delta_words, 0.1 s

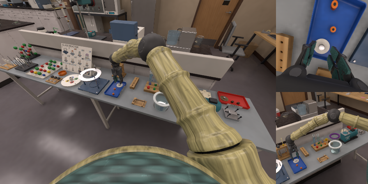R -190 628 762, 1 100 0, -95 1 32, 46. Base. Head 0 46. Camera 694, 0 72 70, 100 0 0

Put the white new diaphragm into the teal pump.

R right 1 down 2 tipaway 0 B500500500
